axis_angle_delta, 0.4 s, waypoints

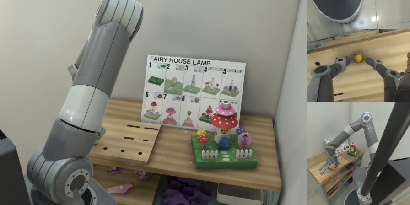R 335 369 60, -2 4 -100, -35 94 5, 38, tips 0 -33 175, 30 123 158, 0 29 177, -30 123 158. Camera -173 -591 828, 57 65 -50, 75 -66 0

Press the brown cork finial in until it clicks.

position: -0.1 0.0 -1.4; rotation: 0.72 -0.69 -0.01 0.3; gripper: 4.1; thumb: 0.0 -0.1 0.0; index: 0.0 0.1 -0.1; middle: 0.0 0.2 0.1; ring: 0.0 0.2 -0.2
